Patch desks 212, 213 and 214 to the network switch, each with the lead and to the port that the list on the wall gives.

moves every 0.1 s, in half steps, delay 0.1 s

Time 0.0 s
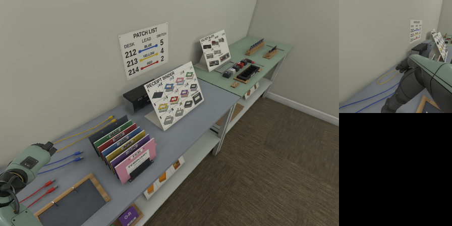C542 R366636333439574529534491594115t519487648i527625649m505626650r484626645e454640241

hold
R500496500
R500486500e500486500
R500474500e501472498
R500464500e500462500
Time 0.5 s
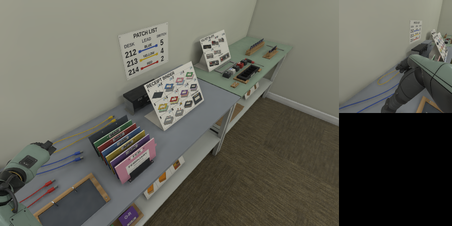C542 R366633333439574529534491594115t519487648i527625649m505626650r484626645e454639241

R500454500e496460503
R500446500e495460504
R500452500e496460503
R500460500e500460500
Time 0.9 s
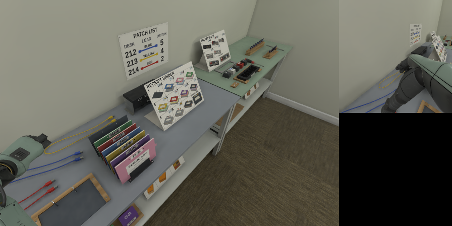C542 R366622333439574529534491594115t519487648i527625649m505626650r484626645e453630241

R500462500e500460500
R500462500e500460500
R500462500e500460500
R500460500e500460500
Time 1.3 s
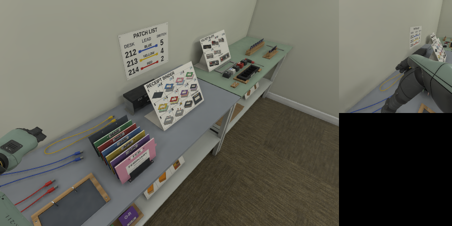C542 R366614333439574529534491594115t519487648i527625649m505626650r484626645e453621241

R500462500e501460498
R500462500e501460498
R500462500e500460500
R500460500e500460500
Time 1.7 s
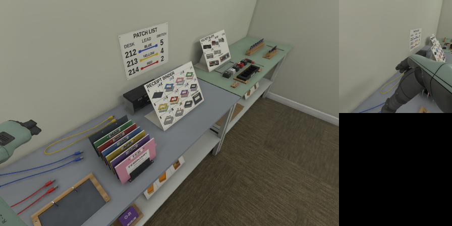C542 R366605333439574529534491594115t519487648i527625649m505626650r484626645e453612241

R500464500e503460499
R500472500e507460495
R500486500e506472497
hold
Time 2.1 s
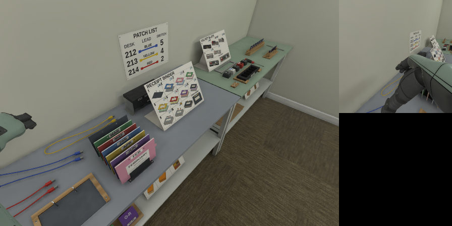C542 R366598333439574529534491594115t519487648i527625649m505626650r484626645e454603241

hold
R500498500
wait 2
B500500499
B500500495
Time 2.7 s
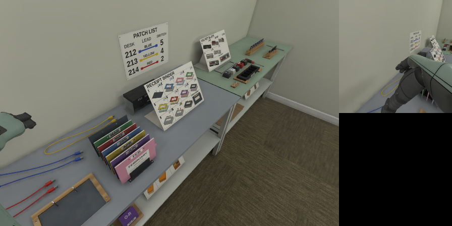C542 R366598333439574529534491594115t519487648i527625649m505626650r484626645e454602241

B500500490
B500500484
B500500479
B500500473
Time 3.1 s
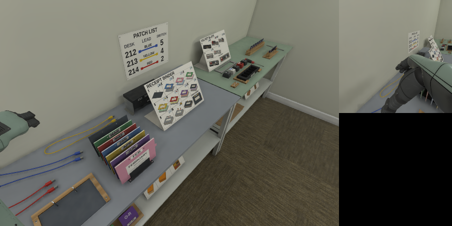C542 R369598336440574531536491593115t519487648i527625649m505626650r484626645e454602241

B500500469
R502500501 B500500464
B500500460
B500500456
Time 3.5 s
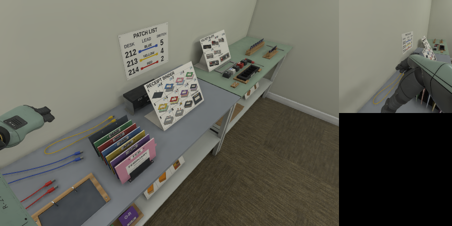C542 R379598344443574537545491589115t519487648i527625649m505626650r484626645e454602241

B500500452
B500500448
B500500444
B500500442
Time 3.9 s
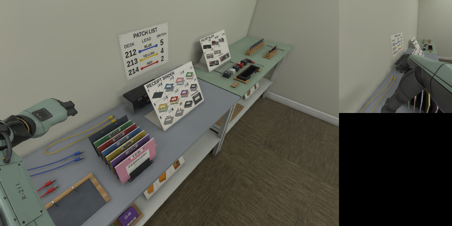C542 R395598354449574545558491581115t519487648i527625649m505626650r484626645e455602241

B500500439
B500500437
B500500435
B500500433
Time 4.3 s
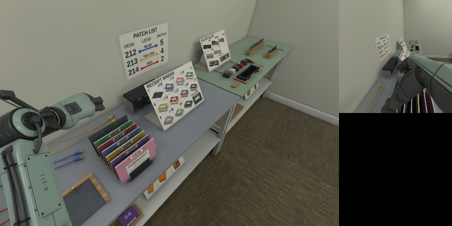C542 R418598363459574553572491569115t519487648i527625649m505626650r484626645e455602241

B500500432
R502500501 B500500432
B500500432
B500500432
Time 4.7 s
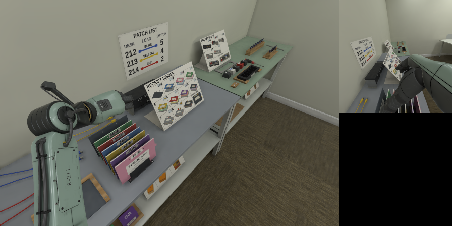C542 R445598369471574561585491552115t519487648i527625649m505626650r484626645e455602241

B500500433
B500500433
B500500435
B500500436
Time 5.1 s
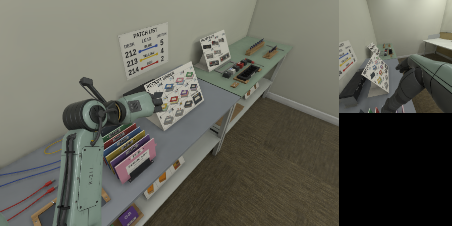C542 R472598368484574566594491533115t519487648i527625649m505626650r484626645e455602241

B500500439
B500500442
B500500445
B500500447
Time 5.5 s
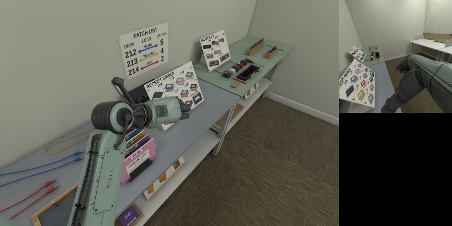C542 R497598362497574567598491515115t519487648i527625649m505626650r484626645e456602241

B500500451
B500500455
R497500501 B500500460
B500500464
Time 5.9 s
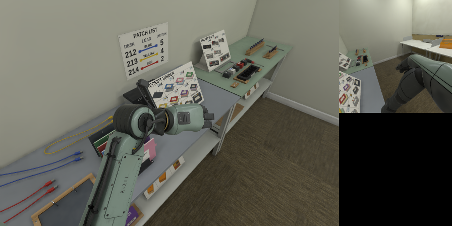C542 R515598355507574567600491499115t519487648i527625649m505626650r484626645e456602241

B500500469
B500500473
B500500478
B500500484
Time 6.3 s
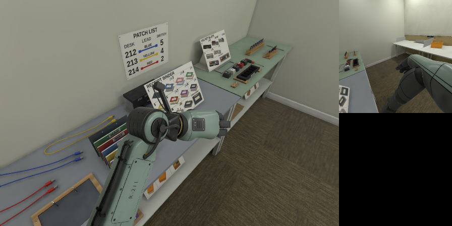C542 R526598348514574566599491489115t519487648i527625649m505626650r484626645e456602241

R499498502 B500500489
B500500494
B502500498
B507500498
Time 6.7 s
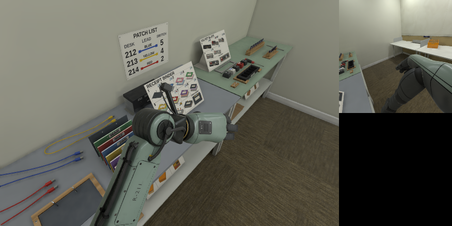C542 R530598346517574565598491485115t519487648i527625649m505626650r484626645e457602241

B515500496
B523500493
B530500490
B537500487
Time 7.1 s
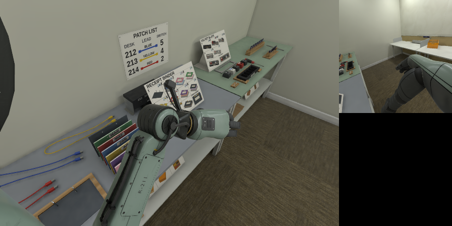C542 R534597350518574565598490484115t519487648i527625649m505626650r484626645e459602247

B543499485
R500502500 B548499483
B553499483
B556499482
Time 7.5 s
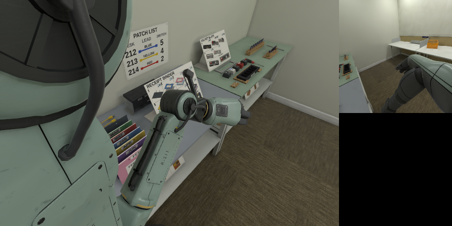C542 R548598363521574564597491480115t519487648i527625649m505626650r484626645e468602263

B559499481
B561499480
B561499480
B560499480
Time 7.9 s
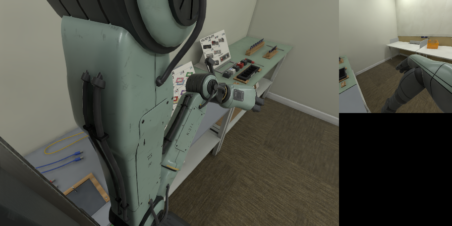C542 R567598380524574563596491474115t519487648i527625649m505626650r484626645e482602285

B559499480
R501498498 B557499481
B553499482
B548499484
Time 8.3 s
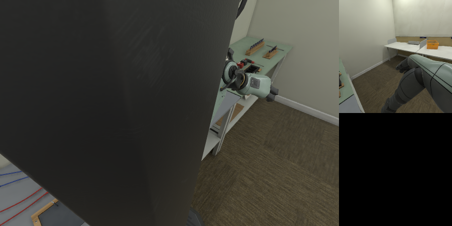C542 R588598397528574561594491468115t519487648i527625649m505626650r484626645e497602307

B543499486
B537499489
B531500491
B524500493
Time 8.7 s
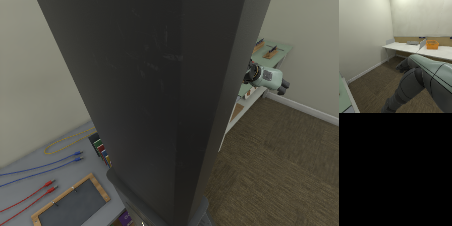C542 R605598408531574560593491464115t519487648i527625649m505626650r484626645e509602322

B516500494
B507500497
hold
R496498495
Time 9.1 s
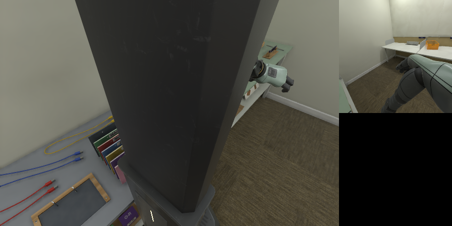C542 R611598412532574559592491462115t519487648i527625649m505626650r484626645e514602328

hold
hold
hold
hold
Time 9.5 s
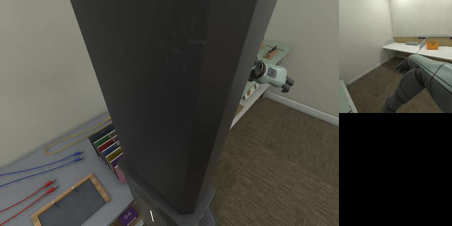C542 R611598412532574560592491462115t519487648i527625649m505626650r484626645e514602328

hold
hold
hold
Ri501500500m501500500r500488501
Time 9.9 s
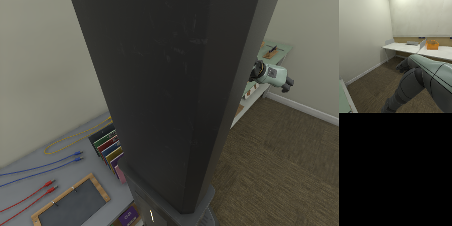C542 R611598412532574560592491462115t519487648i527625649m505626650r484626645e514602328

Ri502500500m502500500r500451492
Ri503500500m502500500r501430465
Rm502500500r503442438
Rr502473446
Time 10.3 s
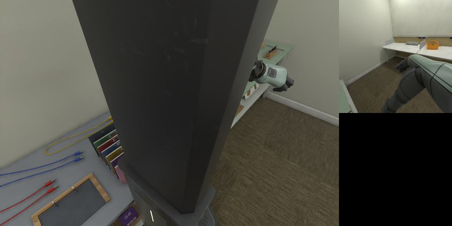C542 R611598412532574559592491462115t519487648i529625649m507626650r485575635e514602328

hold
Rr501500491
Ri500499500
R490500506497494498500t500504501i500494501m500496500
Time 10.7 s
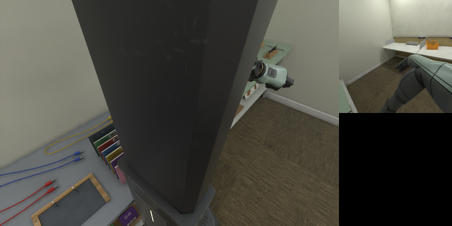C542 R611598412532574559592491462115t519487647i530625649m508626650r487548581e514602328

R475500516492484493500t500507501i500491501m500493500
R473502515491484492500t500510501i500489500m500490500
R484502507496492495500t500510500i500490500m500490500
Rt500510500i500490500m500489500
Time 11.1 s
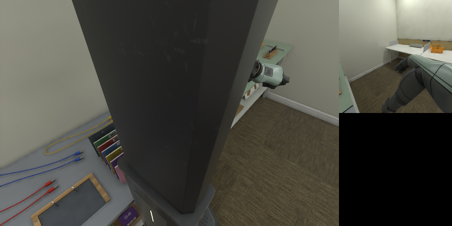C542 R607598414530576558594485471103t520494649i530615650m508619650r487548580e513601326

Rt500510500i500490500m500489500
Rt500510500i500489500m500489500
Rt500511500i500489500m500489500
R500498500t500511500i500489500m500489500
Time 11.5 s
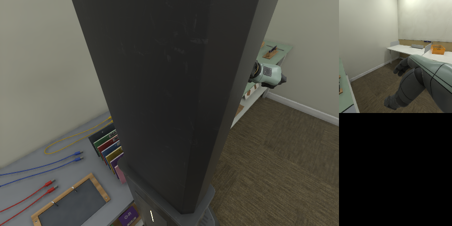C542 R606598414530575559595485471077t520507649i530601650m508604650r487548580e513601325

Rt500510500i500489500m500489500
Rt500510500i500490500m500490500
Rt500509500i500490500m500490500
Rt500510500i500494500m500489500
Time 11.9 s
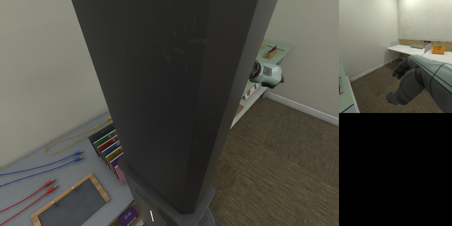C542 R606598414530575559595485471050t520520649i530587650m508590650r487548580e513601325

Rt500510500i500494500m500495500
Rt500503500m500495500
Rt500504500
Rt500503499i500498499m500498499
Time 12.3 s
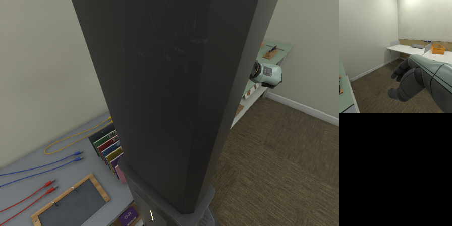C542 R606598414530575559595485471030t520531649i530579650m508581650r487548580e513601325

R496500507498494499500t500501500i501500500m500499500
R487502520492486498500t500501500
R473502535487474495500t500507498i500497499m500496499r500500498
R461502554480462491500t500501500i500501500m501500500r499500500
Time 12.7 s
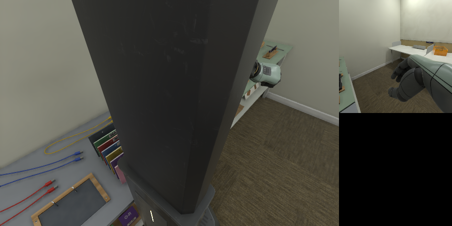C542 R605598416527577558596483477027t520532649i531578650m508579650r487548580e514601326

R449502570475450488500i500501500m500501500r500500501
R440504583470440488500
R431504590467434486500
R424504590467432486500
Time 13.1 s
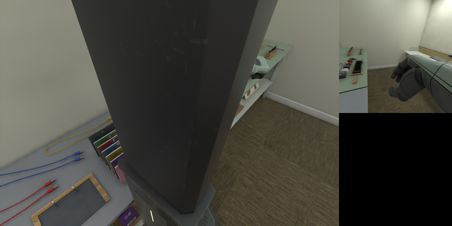C542 R594599431514586550595475516026t520534648i531578650m508579650r487548580e519602330

R419504587468432484500
R413504582469434482500
R404504577470434481500
R398504571471432479500
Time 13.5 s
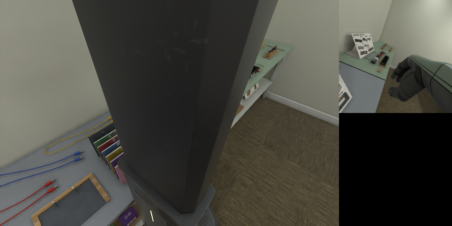C542 R576601450506595530570475566026t520534649i531579650m508579650r487548580e527603344

R396506568473432478500
R393506559473436478500
R394506550475438479500
R395506544478442478500
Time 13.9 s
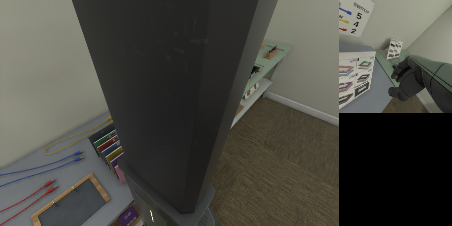C542 R553602464513598512525485596026t520534649i531579650m508579650r487548580e529602360

R399506537479446479500
R401506529481448480500
R404506524484450480500
R406504521486452481500
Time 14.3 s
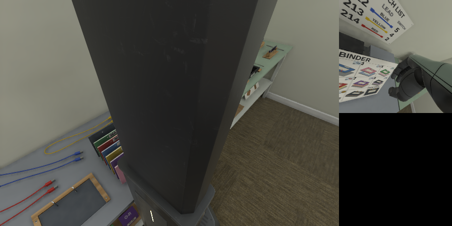C542 R531604473527596504482501598026t520534649i531579650m508579650r487548580e526598373

R410504518487454481500
R412506515487456481500
R413508513487456481500
R414508511487456481500
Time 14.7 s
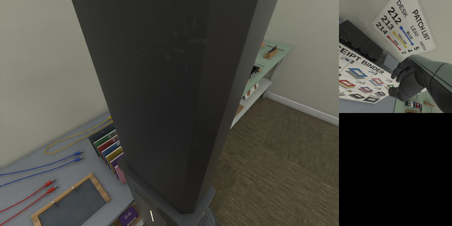C542 R511605477541591506450517585026t520534649i531579650m508579650r487548580e519595382

R428514510490464485500
R457530508493478492500
R482538504497490496500
R496536500
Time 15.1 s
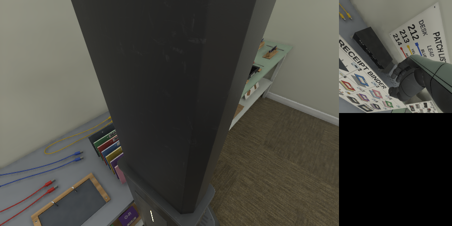C542 R496609480550586510432531567026t520534649i531579650m508579650r487548580e512592387

R501526498
R501512498
hold
hold
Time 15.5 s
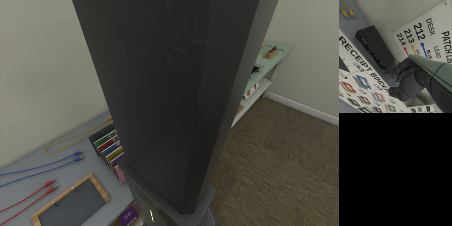C542 R496614480550586511432531566026t520534649i531579650m508579650r487548580e513593385

hold
hold
R506516497497500498500t500503500i500497500m500497500
R513532493494500494500t500505500i500495500m500495500
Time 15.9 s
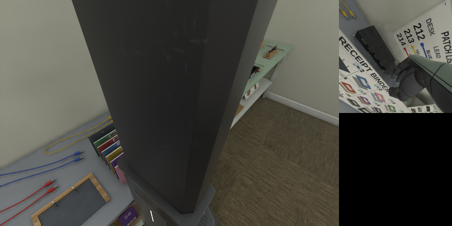C542 R496615480550586511432531566026t520534649i531578650m508579650r487548580e513593385

R516540493493500492500
R516540493491502491500t500508498i499496499m500497499r500500499
R514538492493502492500t499500500i500499500m500499500r499500500
R510530494494500494500t500503499i500498499m500498499r500500499
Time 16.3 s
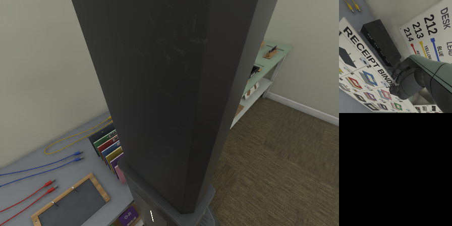C542 R499623478555583505435539565013t520541648i530573649m508574649r487548580e513594384

R506518497t501511497i499494499m500494498r500500497
Rt500499500i500501500m501500500r501500500
Rt500504499i500499500m500499500r500500499
Rt500493502i501504501m500504502r500500502
